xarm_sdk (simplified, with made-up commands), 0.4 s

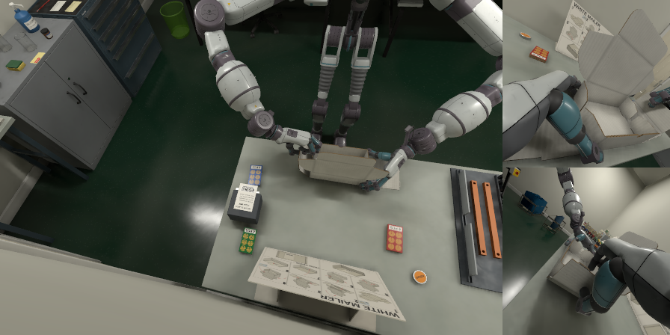R 691 -125 91, 13 36 -92, -2 93 36, 28, tips 24 25 134, 25 91 135, 9 54 93. L 683 116 29, 2 -90 -44, -100 -3 0, 119, tips 21 22 147, 30 -142 146, 6 -141 147. Base. Camera 1284 -102 1094, -43 -21 -88, -24 96 -12
right.set_servo_cartesian([691.1, -124.5, 91.4, 158.6, 7.3, 178.1])
right.set_gripper_position(197)
right.move_thumb(24.5, 24.5, 133.9)
right.move_index(24.6, 90.6, 135.4)
right.move_middle(8.6, 54.5, 93.0)
left.set_servo_cartesian([683.4, 115.6, 28.5, 179.5, -63.8, -87.8])
left.set_gripper_position(850)
left.move_thumb(21.2, 22.3, 146.5)
left.move_index(30.4, -141.9, 145.7)
left.move_middle(6.3, -141.4, 147.0)
base.move(0.0, 0.0, 0.0)

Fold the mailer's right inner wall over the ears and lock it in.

right.set_servo_cartesian([687.2, -68.2, 108.7, 158.3, 13.2, 175.8])
right.set_gripper_position(175)
right.move_thumb(23.7, 26.9, 133.0)
right.move_index(25.2, 90.0, 135.5)
right.move_middle(8.7, 53.8, 92.5)
left.set_servo_cartesian([683.4, 114.6, 28.5, 179.7, -63.7, -88.1])
left.move_thumb(22.0, 17.6, 147.4)
left.move_index(30.7, -137.6, 147.3)
left.move_middle(6.2, -141.4, 147.1)
base.move(0.0, 0.1, 0.0)
